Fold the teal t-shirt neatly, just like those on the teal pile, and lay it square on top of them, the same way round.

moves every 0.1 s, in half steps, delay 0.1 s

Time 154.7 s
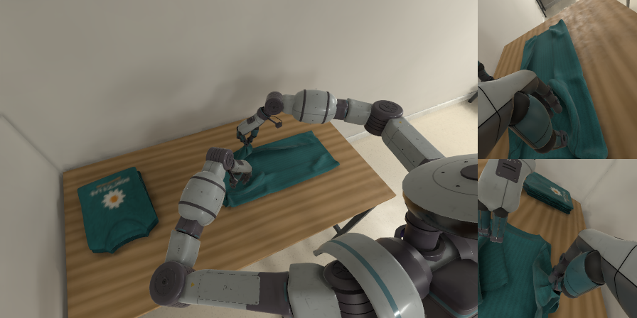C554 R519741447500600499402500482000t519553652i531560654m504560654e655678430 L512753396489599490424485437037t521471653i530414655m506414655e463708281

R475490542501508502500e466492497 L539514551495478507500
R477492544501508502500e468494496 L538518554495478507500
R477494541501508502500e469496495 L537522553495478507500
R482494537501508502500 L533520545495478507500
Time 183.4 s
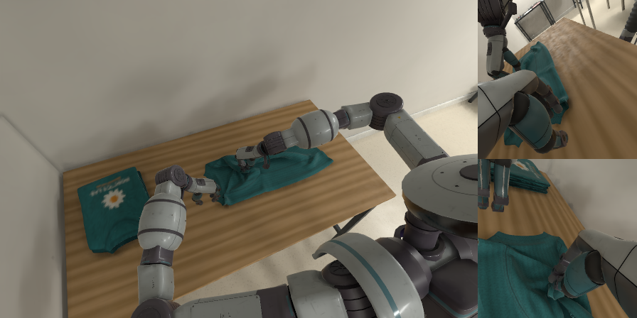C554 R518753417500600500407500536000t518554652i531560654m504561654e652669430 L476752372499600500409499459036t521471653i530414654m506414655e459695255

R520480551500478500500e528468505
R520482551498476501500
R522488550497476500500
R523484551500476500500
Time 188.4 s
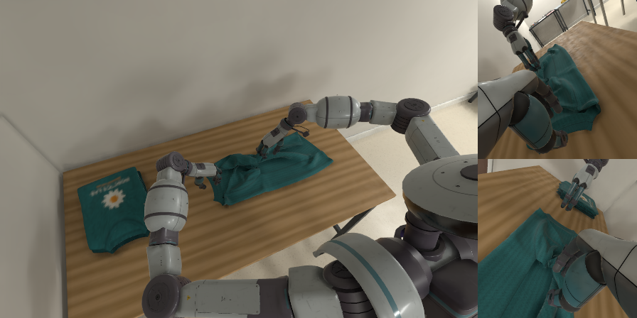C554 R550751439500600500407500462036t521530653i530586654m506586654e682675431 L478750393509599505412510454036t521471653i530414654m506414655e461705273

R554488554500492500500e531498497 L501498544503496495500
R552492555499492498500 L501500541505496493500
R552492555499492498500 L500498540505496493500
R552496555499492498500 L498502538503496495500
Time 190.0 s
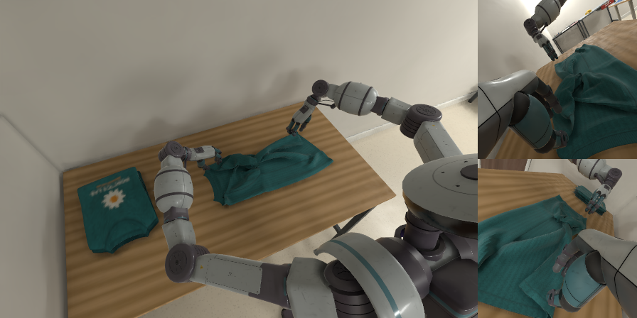C554 R591754480499600500418499443036t521530653i530586654m506586654e694680428 L478756423524596515419528448036t521471653i530414654m506414655e470716298

R505512506 L499514514
hold
hold
hold
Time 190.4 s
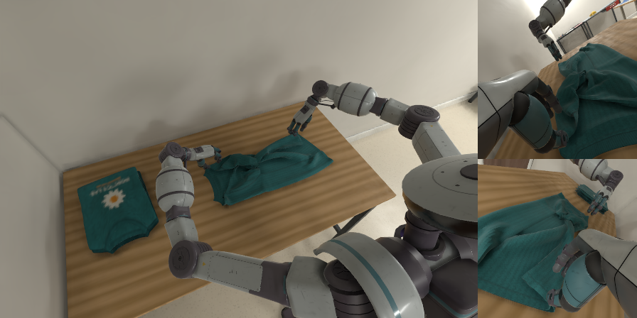C554 R593757482500600500418500442036t521530653i530586654m506586654e693681428 L478759427526595517422531447036t521471653i530414654m506414655e472717301

R500506500 L498508501
R500514500 L497518505
R500524500 L498522507
R498528501 L500520506500500503500
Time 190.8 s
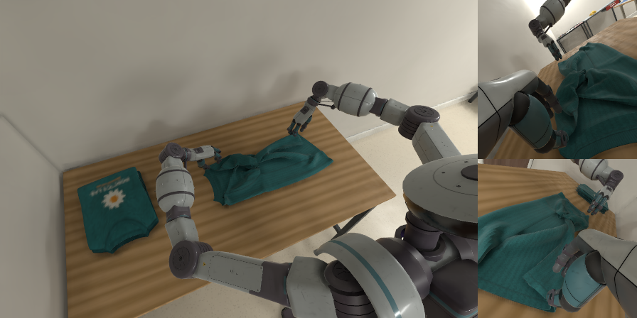C554 R593758482500600500418500442036t521530653i530586654m506586654e693682428 L478760427526595517422531447036t521471653i530414654m506414655e472718301

R500528500 L498516501
R500526500 L498512501
R500524500 L500508500
R500520500 L500508500
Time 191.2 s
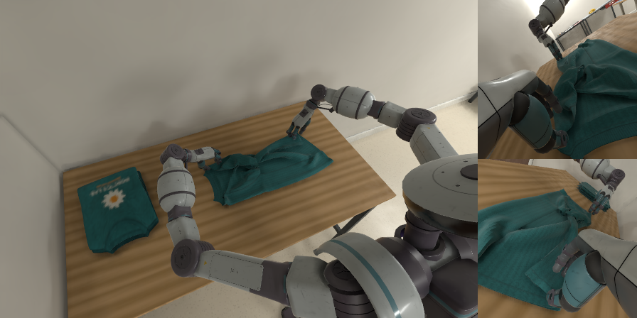C554 R593764482500600500418500442036t521530653i530586654m506586654e692685428 L477764428525595517421530447036t521471653i530414654m506414655e473719302

R500510500
hold
hold
hold
hold
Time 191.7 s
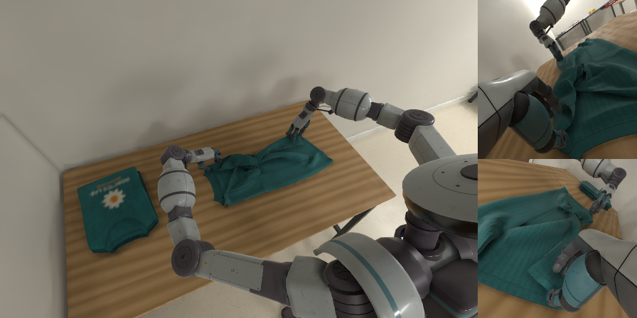C554 R592766482500600500418500442036t521530653i530586654m506586654e691686428 L477765428525595517421530447036t521471653i530414654m506414655e473719302

R500502500
R500504500 L501504502
R500508500 L501506502
R500508500 L501508502
R500508500 L501506502
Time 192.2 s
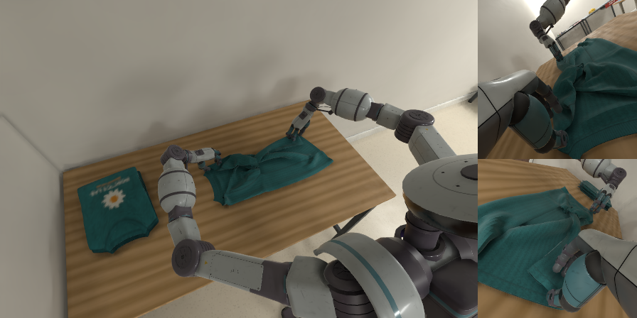C554 R593767482500600500418500442036t521530653i530586654m506586654e691687428 L478766428525595517421530447036t521471653i530414654m506414655e474719303

L503506500
R500506500 L503506500
R500506500 L501506502
R500506500 L501504502
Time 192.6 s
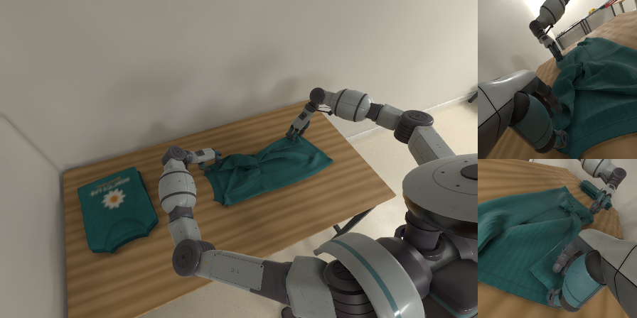C554 R592768482500600500418500442036t521530653i530586654m506586654e691687427 L478767428525595517421530447036t521471653i530414654m506414655e474720303

R500506500 L501504502
L501506502
hold
hold
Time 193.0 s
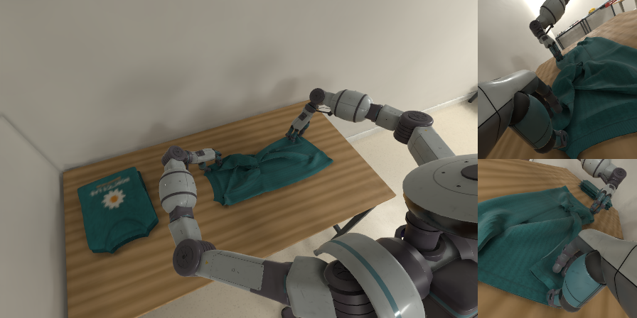C554 R592769482500600500418500442036t521530653i530586654m506586654e690688427 L478767428525595517421530447036t521470653i530414654m506414655e474720303

hold
R501504502
R507504502500502500500m499500501
R512506505499504498500i501501501
R515506505499506498500 L500506503t501500500
R515506505 L498506504
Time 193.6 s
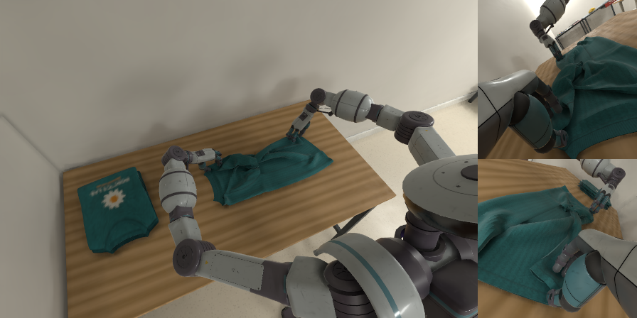C554 R593769482500600500418500443036t521530653i530587655m505587655e691688427 L478767428525595517421530447036t521470653i530414654m506414655e474720303

R518506506500506500500 L497504505
R516506507502506499500i500499500m501500500 L497506505
R516506507502506499500m501499500 L497506505t499501501
R515506505500504497500i500499499 L495506504t499502501
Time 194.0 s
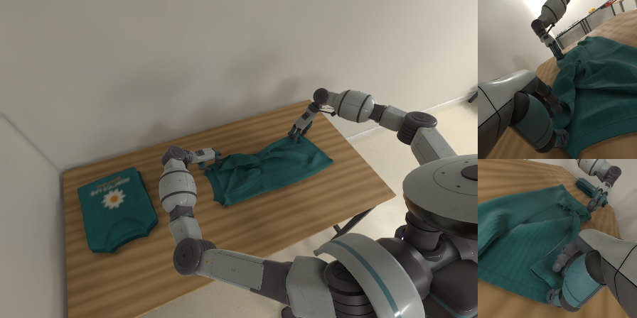C554 R596769483499600500415499447037t521530653i530587655m505587655e695688427 L478768429525595517421530447035t523469653i530414654m506414655e474720304

R517506504499506498500 L495506504t498503501
R515506505i499499499 L495506504
R516504507502506499500i499499500 L495506504
R516504507502506499500m500499499 L494508505t498504500
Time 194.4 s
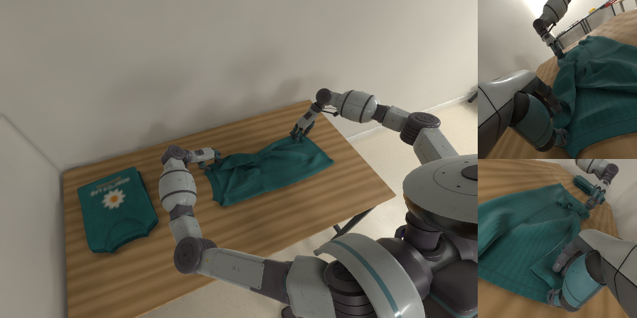C554 R599769484499600499414499450036t521530653i530587654m506586655e697688426 L477767429525595517421530447034t523468653i530414654m506414655e475720305

R516506507502506499500 L494508505t497505500
R514506507499504498500i500498500 L495506504
R514504507499504498500 L495506504t497506501
R515506505499506498500 L494508505
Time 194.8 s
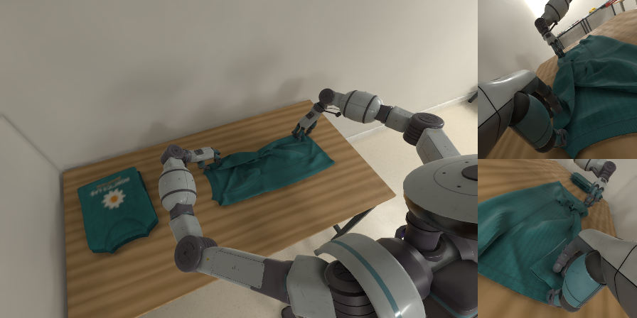C554 R602769485500600500412500453036t521530653i529587655m506586654e700688425 L476768430525595517421530446034t522469653i530414654m506414655e475720306

R515506505502506499500m500500501 L494506505
R515506505502506499500i501499500 L495508504t498506501
R515506505502506499500m500501501 L495508504
R515506505499506498500 L495508504
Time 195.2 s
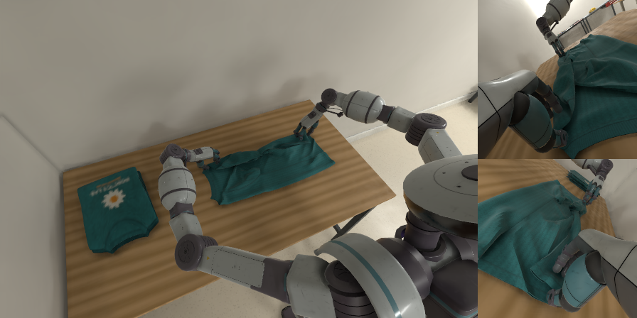C554 R605769486500600500410500457036t521530653i530586655m506586655e703688424 L476767431525595517421530446035t521469653i530414654m506414655e475719307

R515508505499504498500 L495508504
R516508507499504498500 L495508504t498506500
R518506506502506499500m499500500
R515508505502506499500
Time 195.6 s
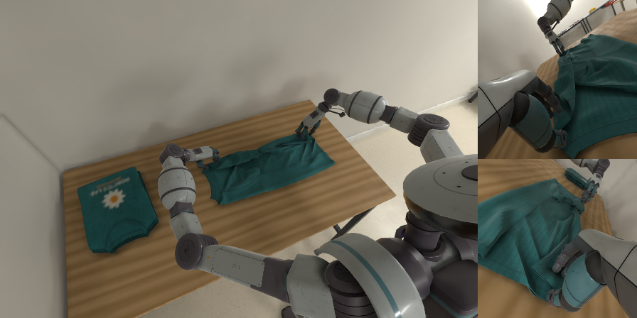C554 R608769487500600499408499460036t521530653i530586655m506587655e705688424 L475767431525595517421530446035t521470653i530414654m506414655e475719308

R511508504 L498506501
Ri499499499m500499499
hold
Lt499504501
